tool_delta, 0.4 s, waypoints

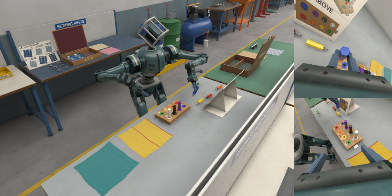R -50 790 1318, 65 71 29, 40 2 -92, 110. L 397 900 1510, 24 77 -60, -52 -42 -74, 27. Base. Camera 1889, -2 54 84, 100 3 0

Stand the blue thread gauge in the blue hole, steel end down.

R500500500 L450554515497507557473 B500500500
